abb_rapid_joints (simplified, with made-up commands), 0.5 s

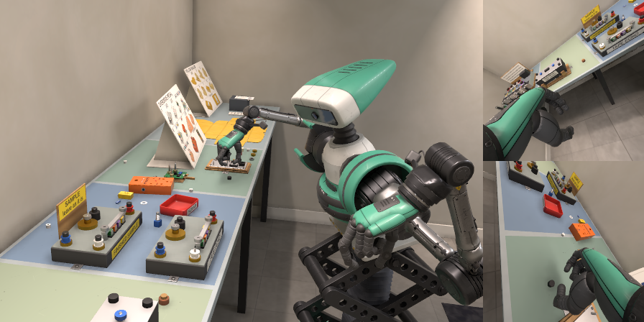R joints 120 124 -91 126 105 -67 -24, 373 -436 54, -1 1 -100, 90 43 0, 15, tips 17 26 107, 17 68 108, 6 43 74, -10 40 66, -21 39 59. L joints -22 65 100 105 97 -114 -16, 291 550 225, 1 0 -100, -98 17 -1, 32, tips 15 -23 124, 24 -70 126, 6 -70 125, -10 -41 66, -21 -39 60. Torso joints 115. Base. Camera 673 1244 663, -19 -93 -33, -98 19 5
T_ROB_R: MoveAbsJ [119.7,123.8,-90.8,126.3,105.0,-67.3,-24.2], v10, fine, tool0;
T_ROB_R: g_MoveTo 14.6;
T_ROB_R: Set_thumb [17.0,26.0,106.5];
T_ROB_R: Set_index [17.2,67.8,107.8];
T_ROB_R: Set_middle [5.9,43.3,74.3];
T_ROB_R: Set_ring [-10.2,40.0,65.7];
T_ROB_R: Set_little [-21.2,39.3,59.5];
T_ROB_L: MoveAbsJ [-22.0,65.1,100.0,104.7,96.7,-113.6,-15.9], v10, fine, tool0;
T_ROB_L: g_MoveTo 32.1;
T_ROB_L: Set_thumb [15.3,-23.1,124.3];
T_ROB_L: Set_index [23.7,-70.4,125.8];
T_ROB_L: Set_middle [6.4,-70.0,125.4];
T_ROB_L: Set_ring [-9.6,-40.5,65.9];
T_ROB_L: Set_little [-21.3,-38.9,59.9];
Set_torso [115.4];
Set_base [0.0,0.0,0.0];

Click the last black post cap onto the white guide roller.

T_ROB_R: MoveAbsJ [118.5,124.8,-94.3,126.5,103.5,-63.6,-26.2], v50, fine, tool0;
T_ROB_R: g_MoveTo 15.2;
T_ROB_R: Set_thumb [16.5,25.8,106.4];
T_ROB_R: Set_index [17.5,67.9,107.7];
T_ROB_R: Set_middle [5.9,43.3,74.4];
T_ROB_R: Set_ring [-10.3,40.0,65.3];
T_ROB_R: Set_little [-21.4,39.3,59.0];
T_ROB_L: MoveAbsJ [-22.1,65.0,99.9,104.8,96.6,-113.5,-16.0], v10, fine, tool0;
T_ROB_L: g_MoveTo 32.0;
T_ROB_L: Set_thumb [14.8,-22.9,124.3];
T_ROB_L: Set_index [23.7,-70.3,125.7];
T_ROB_L: Set_middle [6.4,-69.8,125.5];
T_ROB_L: Set_ring [-9.6,-40.6,66.0];
T_ROB_L: Set_little [-20.8,-38.8,59.1];
Set_base [0.0,-0.1,0.0];
